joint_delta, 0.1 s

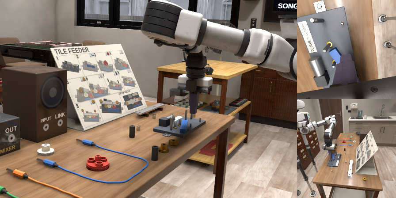R joints -29 103 97 127 83 75 0, 558 -221 70, -1 -4 -100, -99 12 0, 0. Torso joints 614. Base. Camera 275 961 373, 35 -91 -22, -93 -37 5

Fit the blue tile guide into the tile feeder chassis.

R405464484544526436514534
